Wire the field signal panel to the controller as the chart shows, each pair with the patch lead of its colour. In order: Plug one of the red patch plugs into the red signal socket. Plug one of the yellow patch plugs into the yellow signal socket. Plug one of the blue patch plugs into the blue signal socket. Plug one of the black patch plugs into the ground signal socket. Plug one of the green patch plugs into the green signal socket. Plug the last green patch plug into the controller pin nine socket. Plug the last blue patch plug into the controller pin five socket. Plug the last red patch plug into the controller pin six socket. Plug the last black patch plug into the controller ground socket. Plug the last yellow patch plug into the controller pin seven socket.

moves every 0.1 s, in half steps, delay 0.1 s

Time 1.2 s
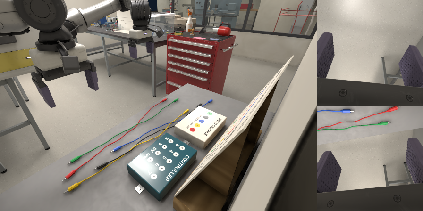C533 R449549336500600500434500425094e371511311 L480556445500600500434500425094e452501521

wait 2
L501500502
L502502506
L504504509500502500500
L505506511e496504508
L504506514501504497500e492502510
L507508517501504497500e492506513
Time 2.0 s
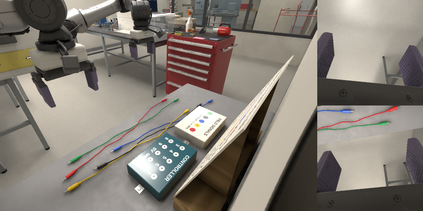C533 R449549336500600500434500425094e371511311 L481557446500600500433500425094e452502522

L506512520500504500500e493514514
L507514522500506500500e493516514
L507516524500506500500e491520518
L507518524499508498500e489518517
L507520524499510498500e491524516
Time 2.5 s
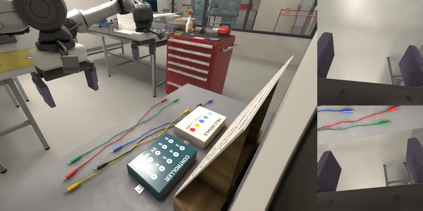C533 R449549336500600500434500425094e371511311 L483560451501600500430501429094e450505526

L506524523502512499500e492528517
L504526521500512500500e492530517
L504530517500514500500e496532512
L503532515500516500500e498538511
L502534511500518500500e498540511
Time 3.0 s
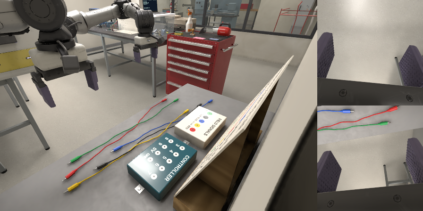C533 R449549336500600500434500425094e371511311 L484566457501600499423501436094e448513531

L501534504500520500500e500536507
L498538501500522500500e504542502
L499538496500524500500e506542501
L499536488502526499500e511540495
L499538484502530499500e516538487
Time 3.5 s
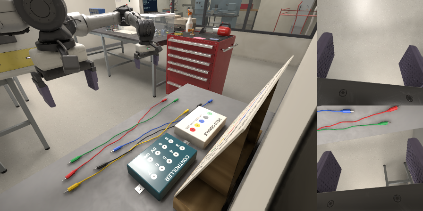C533 R449549336500600500434500425094e371511311 L484576458501600499412500452094e448523532

L497536478502532499500
L498534475503532498500
L498532472505534497500e523536477
Re501498502 L499530469508536497500e524522472
L501526466508536494500e528514469
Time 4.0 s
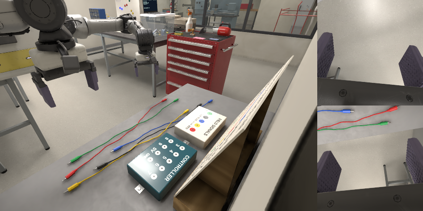C533 R449549336500600500434500425094e371511311 L484585453502600501402502479094e452533528

L500526464511540495500e530516463
L502520463513540494500e533508459
L505516468514538493500e529504461
L509508470513538491500e528498459
L509506470515538490500e526494463
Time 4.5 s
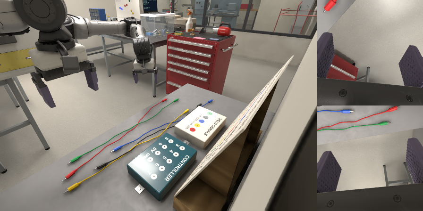C533 R449549336500600500434500425094e371511312 L484591444509599509401508513094e460536518

L511502473517536489500e525490462
L513498477518534488500e525480459
L518496483523532487500e524478460
L522496493528528484500e524474457
L524498501532522483500e523474458
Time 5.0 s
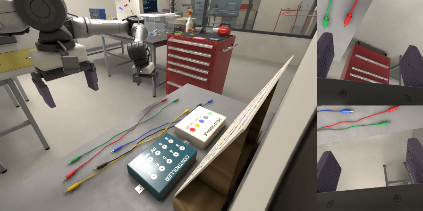C533 R449549336500600500434500425094e371511311 L487591437523595520412512545094e466533508

Re500500500 L526494507534518482500e518472459
Re500498500 L528488510534518482500e515470461
L529482512532516483500e513468465
L531478513529514483500e509466467
L531476513529512483500e508466473
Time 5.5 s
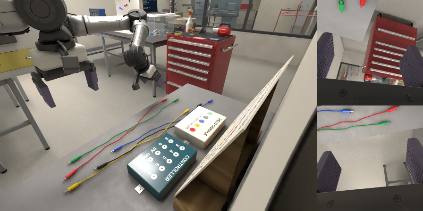C533 R449549336500600500434500425094e371511312 L494589439542581540423509563094e471525498

L528472513527510482500e506468477
L525472512525508483500e505468475
L523474513523506484500e503472476
L521474513520504487500e502474482
L519474511517504489500e501478490
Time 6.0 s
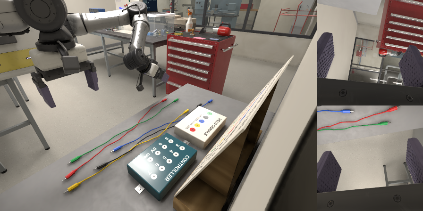C533 R449549336500600500434500425094e371511312 L502582443557563553430504571094e472517491

L517478511513504491500e499480488
L513482508512502492500
L508486504510502493500
L505492504
L502496503
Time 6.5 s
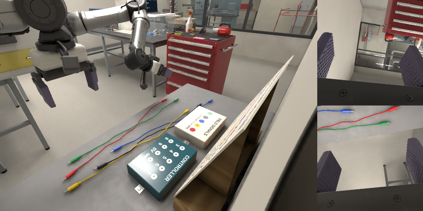C533 R449549336500600500434500425094e371511311 L505577445563551558432501573094e472512489

L501498502
hold
hold
R500504500 L500504500
R500514500e500518500 L500514500e501510494
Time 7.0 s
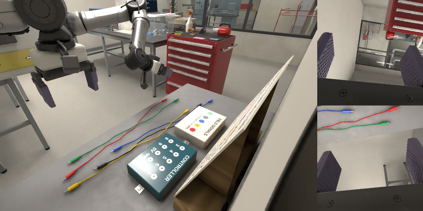C533 R449549336500600500434500425094e371511312 L506576445564550558432500574094e472512489

R500530500e500534500 L500530500e499526496
R500544500e500546500 L498544501e501542497
R498554501e499548498 L498554501e502548496
R500552500e499548498 L500552500e503548493
R500546500e500544500 L502546499e502546496
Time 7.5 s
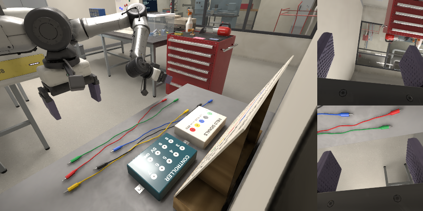C533 R449560336500600500434500425094e371519311 L506587445564550558432500574094e472520488

R500536500e500538500 L499536498e500540500
R500536500e500538500 L500536500e500538500
R500536500e500538500 L500538500e500538500
R500538500e500538500 L500540500e501540497
R500538500e500536500 L500538500e500538500
